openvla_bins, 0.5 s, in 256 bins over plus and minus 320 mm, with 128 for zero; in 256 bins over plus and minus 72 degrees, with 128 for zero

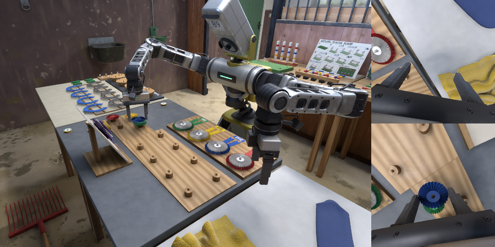R -218 -27 1051, 0 89 45, -96 13 -26, 63. L 208 125 650, 0 89 45, -6 45 -89, 95. Base. Camera 537, 0 -89 -45

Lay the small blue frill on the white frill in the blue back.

179 138 108 128 128 128 142 128 128 128 128 128 128 220 128 128 128
